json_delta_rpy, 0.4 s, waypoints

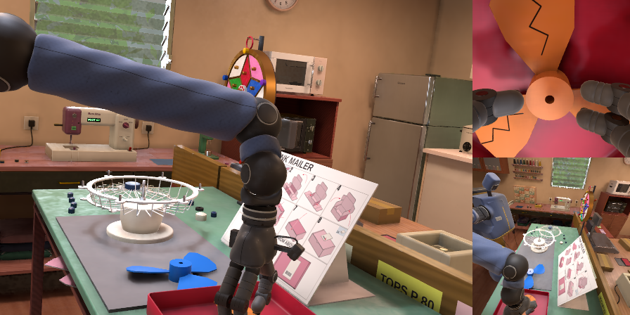R 868 -656 904, 0 0 -100, -63 -78 0, 53, tips 0 -38 162, 15 37 164, -15 37 163. Base. Camera 639 -1498 1333, 20 97 -16, 98 -19 10

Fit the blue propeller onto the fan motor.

{"arm": {"position": {"x": -21.1, "y": 54.4, "z": 42.1}, "rotation": {"roll": 0.1, "pitch": 0.1, "yaw": -9.1}, "thumb": {"thumb_x": 0.0, "thumb_y": -0.3, "thumb_z": 0.2}, "index": {"index_x": 0.0, "index_y": -0.5, "index_z": -0.7}, "middle": {"middle_x": 0.0, "middle_y": 0.3, "middle_z": 0.1}}, "base": {"forward": -0.6, "left": 0.6, "turn_left": 0.0}}
